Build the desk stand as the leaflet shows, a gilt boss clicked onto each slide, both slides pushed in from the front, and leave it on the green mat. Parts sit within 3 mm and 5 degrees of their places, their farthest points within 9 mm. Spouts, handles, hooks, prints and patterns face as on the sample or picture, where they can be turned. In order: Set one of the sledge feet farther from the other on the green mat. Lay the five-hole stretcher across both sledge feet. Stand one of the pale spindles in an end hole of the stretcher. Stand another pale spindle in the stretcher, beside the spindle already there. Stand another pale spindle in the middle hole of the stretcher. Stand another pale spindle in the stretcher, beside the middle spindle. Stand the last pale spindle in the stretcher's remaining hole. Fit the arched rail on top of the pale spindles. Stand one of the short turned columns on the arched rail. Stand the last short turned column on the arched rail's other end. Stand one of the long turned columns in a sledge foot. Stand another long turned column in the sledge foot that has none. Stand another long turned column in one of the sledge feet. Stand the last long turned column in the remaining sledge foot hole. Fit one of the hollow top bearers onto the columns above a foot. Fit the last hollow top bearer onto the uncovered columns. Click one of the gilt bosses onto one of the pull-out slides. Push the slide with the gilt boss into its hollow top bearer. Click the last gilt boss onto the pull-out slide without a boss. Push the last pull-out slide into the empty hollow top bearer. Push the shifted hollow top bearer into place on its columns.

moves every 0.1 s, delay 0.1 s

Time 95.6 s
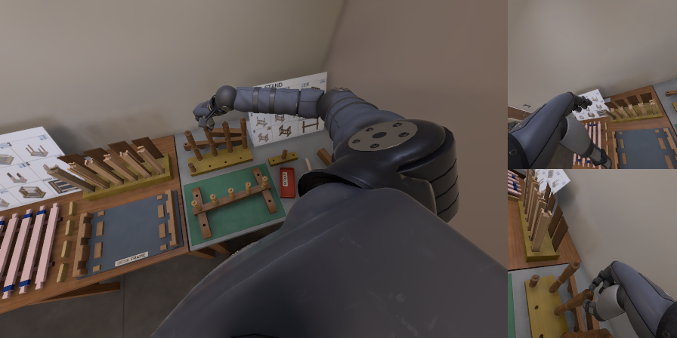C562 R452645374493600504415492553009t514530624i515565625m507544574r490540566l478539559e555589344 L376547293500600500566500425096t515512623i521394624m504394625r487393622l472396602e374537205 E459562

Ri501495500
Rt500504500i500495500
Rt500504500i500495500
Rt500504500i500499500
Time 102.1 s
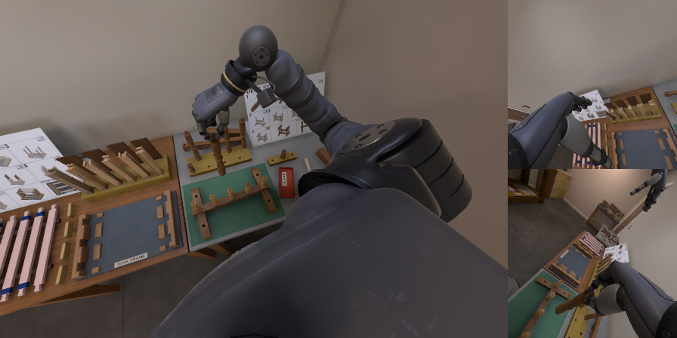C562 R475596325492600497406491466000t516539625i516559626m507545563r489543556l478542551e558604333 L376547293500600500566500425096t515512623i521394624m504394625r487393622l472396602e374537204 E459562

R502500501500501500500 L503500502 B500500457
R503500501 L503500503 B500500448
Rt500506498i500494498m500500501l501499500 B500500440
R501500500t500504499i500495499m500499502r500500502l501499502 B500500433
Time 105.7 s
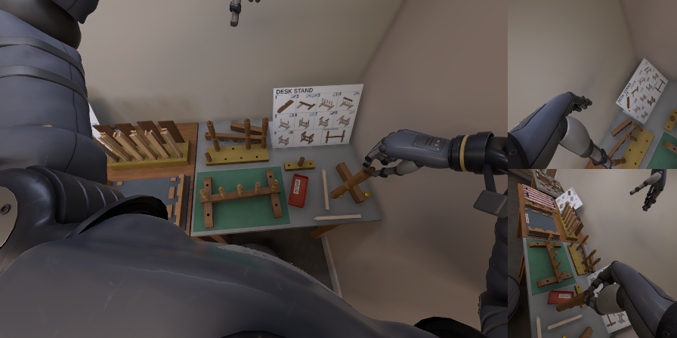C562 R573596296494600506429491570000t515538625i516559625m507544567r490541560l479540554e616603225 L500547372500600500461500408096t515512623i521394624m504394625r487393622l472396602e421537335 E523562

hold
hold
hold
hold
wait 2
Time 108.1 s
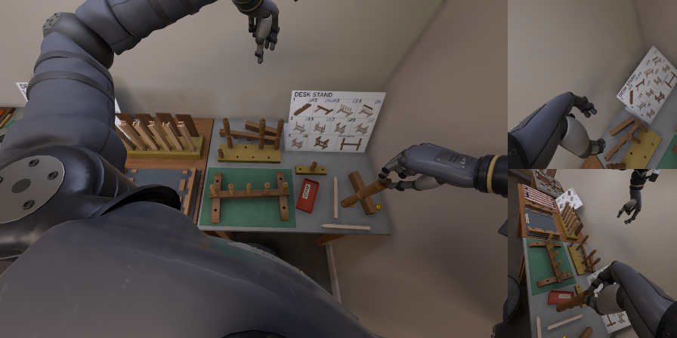C562 R577596291495600507434491575000t515538625i516560625m507544567r490541560l479540554e616603216 L507576377501600503460504408046t515483624i524424626m506422625r490460567l479461559e420551338 E527562

L494556511502497500500t500502500i500501500m501500500
L493555512502497500500t500496499i500504499m500504499r500499499
L493555512502497499500t500499500i500501500m500502500
L493555511502497499500t500496500i500502500m500502500r500500499
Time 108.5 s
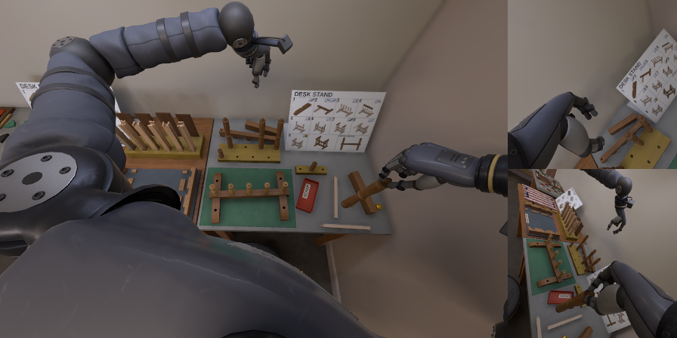C562 R577596291495600507434491575000t515539624i516560625m507544567r490541560l479540554e616603217 L504599382501600506465506407039t515481624i524428625m506426625r490460566l479461559e416559336 E527562

L494555511502496499500t500500501i500499500r499500500e500519496
L494555511502496499500e503518497
L494555511502497499500
Rt501505498 L494555511502497499500
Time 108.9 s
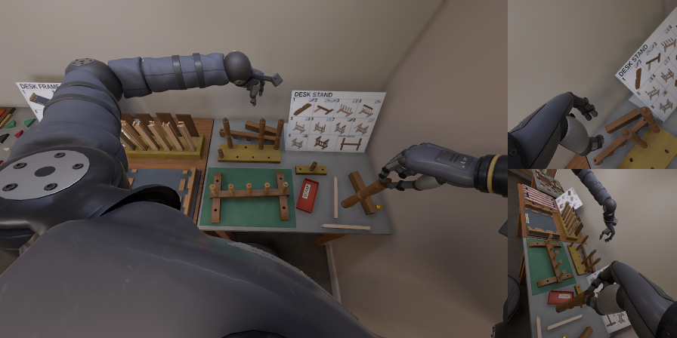C562 R577596291495600507434491575000t514539624i516560625m507544567r490541560l479540554e616603217 L501623387502600509470509405036t515479625i524428625m506428625r490460566l479461559e416568334 E527562

L494555511502496499500
L494555511502496499500r501500500
L493554511502497500500e513523496
L493554511503497500500e516523496
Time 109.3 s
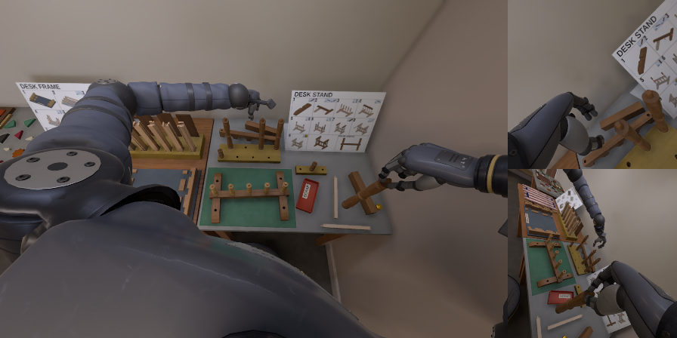C562 R577596291495600507434491575000t515538624i516560625m507544567r490541560l479540554e616603217 L499647392503599511475511404036t515479625i524428625m506428625r490460566l479461559e420578332 E527562

L494554511503497499500e518525495
L494554511502497499500e520527494
L494550511502497499500e523527493
L496539508502497499500e520522493
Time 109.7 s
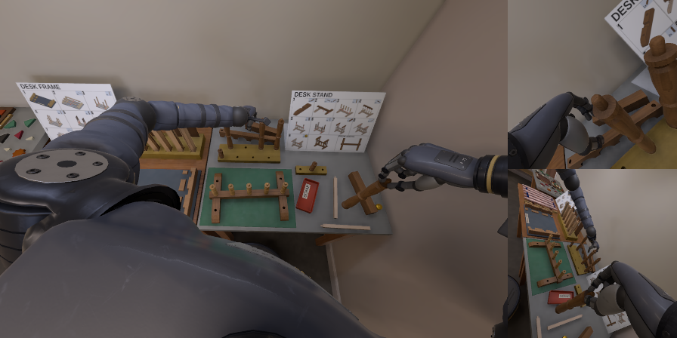C562 R577596291495600507434491575000t515538624i516560625m507544567r490541560l479540554e615603217 L496670397503599514479514403036t515479625i524428625m506428625r491460566l479461559e427589330 E527562

L497526505
L498512503501499500500
L499503501
hold
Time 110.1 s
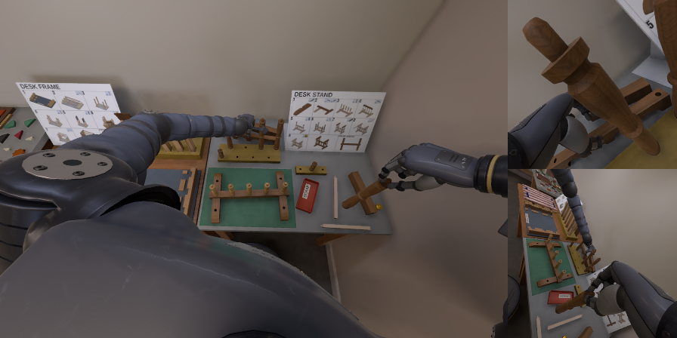C562 R577596291495600507434491575000t515538624i516560625m507544567r490541560l479540554e615603217 L494683400503599516482516403036t515479625i524428625m506428625r491460566l479461559e433596328 E527562

hold
L500500500
hold
L500501500
L499502500
L498506500
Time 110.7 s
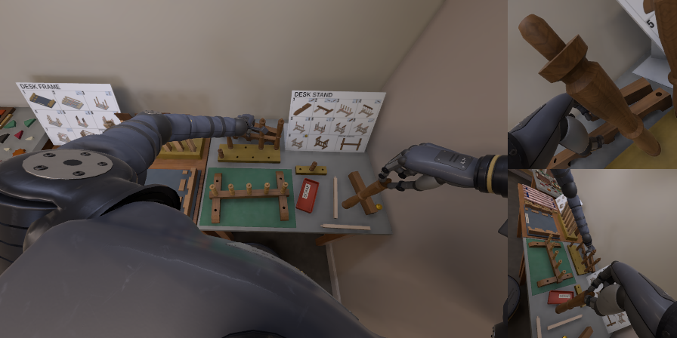C562 R577596291495600507434491575000t515538624i516560625m507544567r490541560l479540554e615603217 L494683400503599516482516403036t515479625i524428625m506428625r491460566l479461559e434596328 E527562

L497511501500499500500
L497515500
L498516500
L499515500
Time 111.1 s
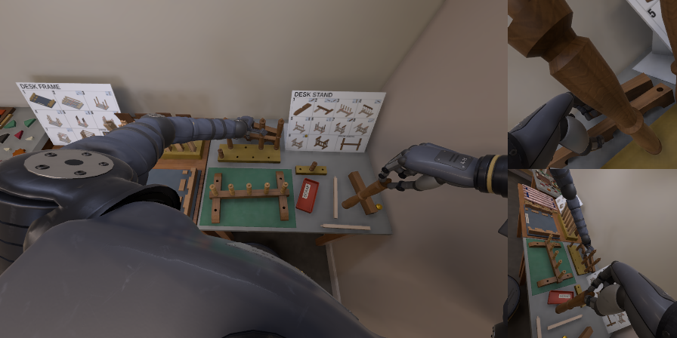C562 R577596291495600507434491575000t515538624i516560625m507544567r490541560l479540554e616603217 L493687400503599516483516403036t515479625i524428625m506428625r491460566l479461559e436598327 E527562

L500510500
L500506499
hold
hold
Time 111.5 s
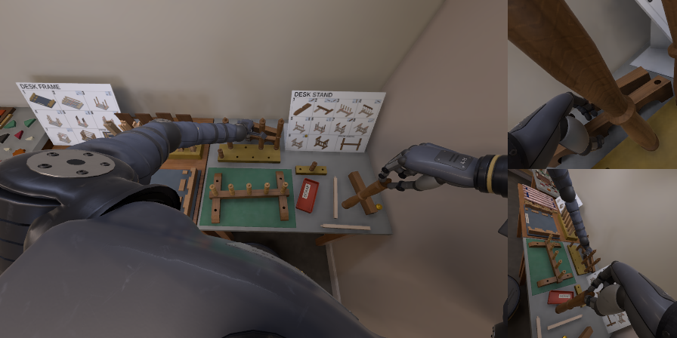C562 R577596291495600507434491575000t515538624i516560625m507544567r490541560l479540554e615603217 L493692400503599516483516403036t515479625i524428625m506428625r491460566l479461559e439601325 E527562

L500500500t500496499i500502500m500502500
Lt500493499i500505500m500505500
Lt500494500
Li500505500m500505500
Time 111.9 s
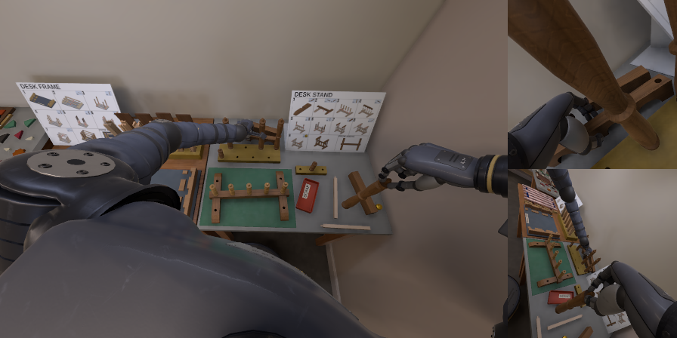C562 R577596291495600507434491575000t515538624i516560625m507544567r490541560l479540554e615603217 L493692400503599516483516403028t515474624i524431625m506431625r491460566l479461559e439601325 E527562

Lt500497500i500505500m500505500
Lt500495500i500505500m500505500
Li500505500m500505500
Lt500497499i500501499m500501499
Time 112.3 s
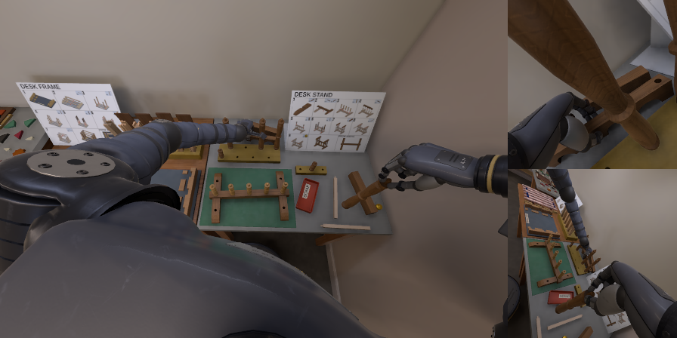C562 R577596291495600507434491575000t515538624i516560625m507544567r490541560l479540554e615603217 L493692400503599516483516403021t515472625i524436626m506436626r491460566l479461559e439601325 E527562

Lt500492497i499503498m500503498r499500498l500499498
Lt501487496i499505498m500505497r500500497l501500497
Lr500500497l501500497
Li499506499r500500497l501500497
Lr500500497
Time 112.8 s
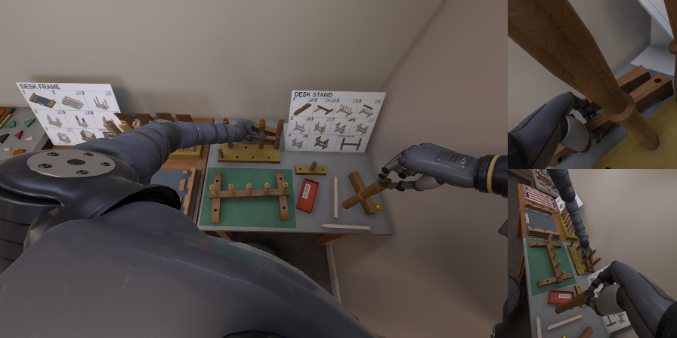C562 R577596291495600507434491575000t515538624i516560625m507544567r490541560l479540554e615603217 L493692400503599516483516403019t515470624i524436625m507436625r490460563l479461557e439601325 E527562

Lt501488497r500500497l500500498
Lr500500497l500500498
hold
L500497500r500499498l500499498
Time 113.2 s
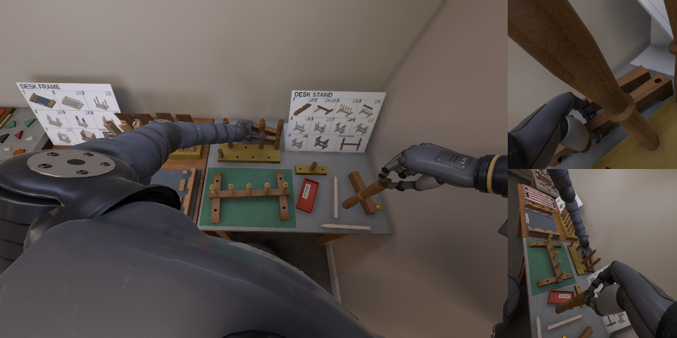C562 R577596291495600507434491575000t515538624i516560625m507544567r490541560l479540554e615603217 L493692400503599516483516403019t515470624i524436625m507436625r491460559l479461553e439601325 E527562

L500493500
L500482501500499500500
L501471501r499499498l500499499e484483509
L502458501499497499500
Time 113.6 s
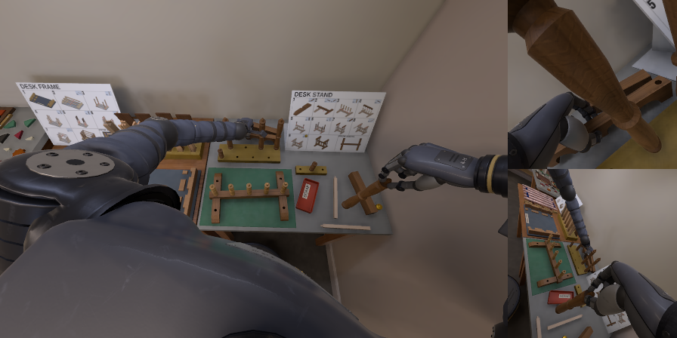C562 R577596291494600507434491575000t515538624i516560625m507544567r490541560l479540554e615603216 L493687400503599516484516403019t515470624i524436625m507436625r491459558l479460552e437599326 E527562

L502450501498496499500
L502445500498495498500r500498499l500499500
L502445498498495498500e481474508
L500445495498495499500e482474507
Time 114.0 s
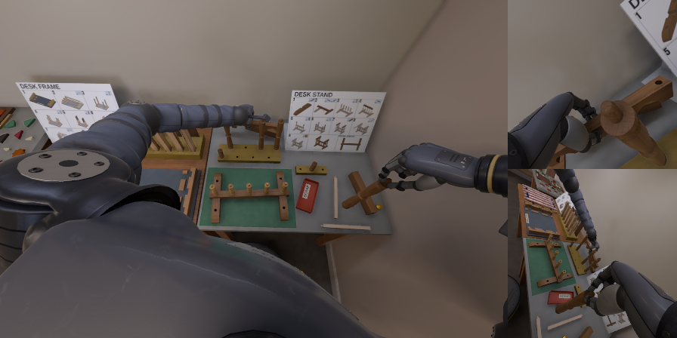C562 R577596291494600507434491575000t515538624i516560625m507544567r490541560l479540554e616603217 L494666400504599514490514402019t515471624i524436625m507436625r490457556l478458551e428590330 E527562

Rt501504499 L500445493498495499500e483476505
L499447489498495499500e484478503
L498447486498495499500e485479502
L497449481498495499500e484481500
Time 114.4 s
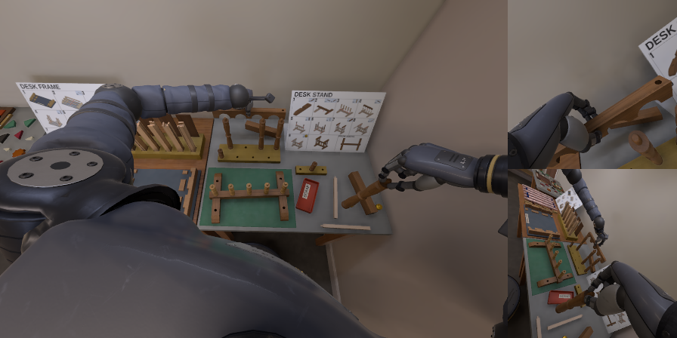C562 R577596291494600507434491575000t515538624i516559625m507544567r490541560l479540554e615603216 L494644396505599512497512401019t515471624i524436625m507436625r490457556l478458551e421580332 E527562

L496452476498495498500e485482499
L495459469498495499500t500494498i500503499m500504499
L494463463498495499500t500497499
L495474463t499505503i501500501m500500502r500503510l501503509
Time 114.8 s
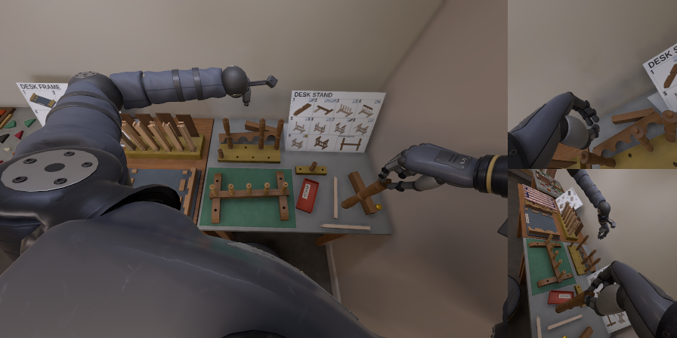C562 R577596291494600507434491575000t515538624i516559625m507544567r490541560l479540554e615603217 L492625385506599510505510401001t516458621i523442624m506442623r490457556l478458551e414572331 E527562

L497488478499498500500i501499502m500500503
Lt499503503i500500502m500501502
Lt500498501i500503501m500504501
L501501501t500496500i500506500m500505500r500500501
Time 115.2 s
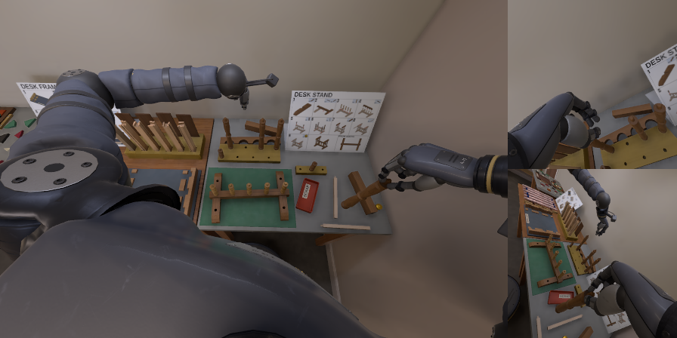C562 R577596291495600507434491575000t515538624i516559625m507544567r490541560l479540554e615603217 L491620377506599510508509401004t515462624i524442626m506444625r490460566l479461560e411570330 E527562

L500500500t500495500i500507500m500505500
Lt500510500i500491500m500490500
Lt500516500i500483500m500484500
Li500484500
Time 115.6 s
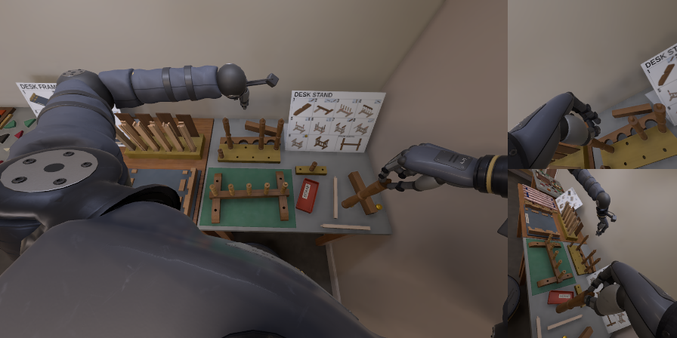C562 R577596291495600507434491575000t515538624i516559625m507544567r490541560l479540554e615603217 L491620377506599509507509401008t515464625i524442626m507441626r490460566l479461560e411570330 E527562

Li500492499m500493500
hold
hold
hold
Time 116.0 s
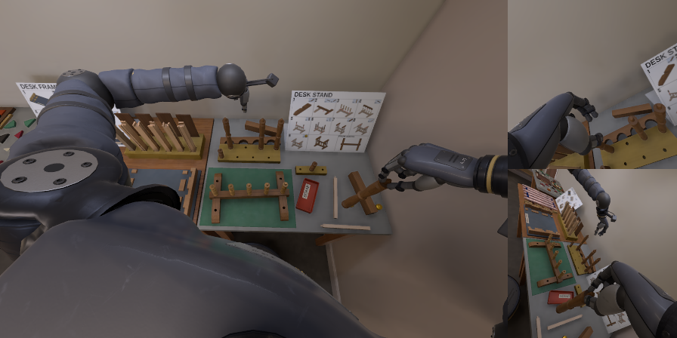C562 R577596291495600507434491575000t515538624i516559625m507544567r490541560l479540554e615603216 L491620377506599509507509401030t515475624i524431625m507431626r490460566l479461560e410570330 E527562

hold
hold
hold
L500507501t500508500i500492500m500492500
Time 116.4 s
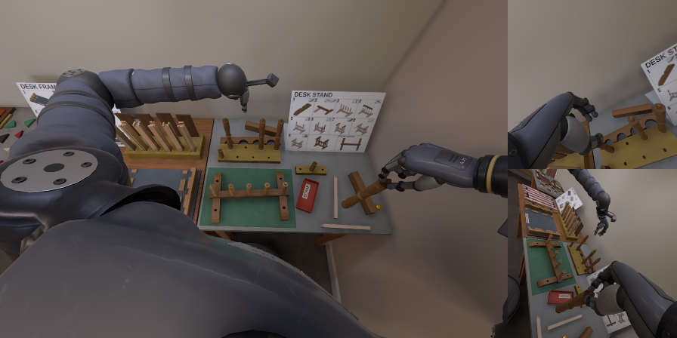C562 R577596291495600507434491575000t515538624i516559625m507544567r490541560l479540554e615603217 L491620377506599509507509401030t515476624i524430625m507431626r490460566l479461560e411570330 E527562

L501517503499501500500t500517500i500484500m500483500
L502532506497501501500t500523500i500477500m500477500
L503544510496502502500t500524500i500475500m500475500
L504553511495502502500t500521498i500480498m500479499
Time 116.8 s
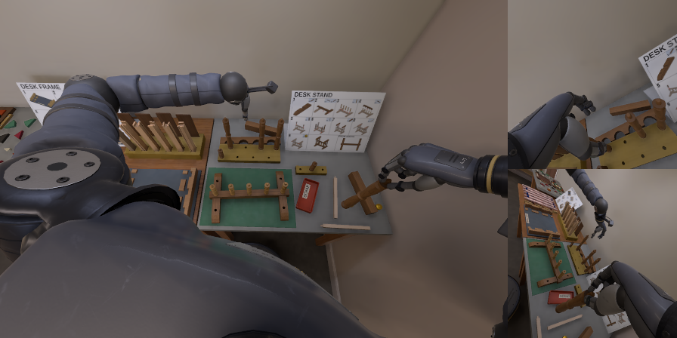C562 R577596291495600507434491575000t515538624i516559625m507544567r490541560l479540554e616603217 L492629379505600506506506400070t515495625i524410626m507410626r490460566l479461560e412573330 E527562

L504555511495502501500e515518501
L504556511495502501500e518517502
L504555511495503501500i500497499e521519501
L505556511495503501500t500501500e524521500
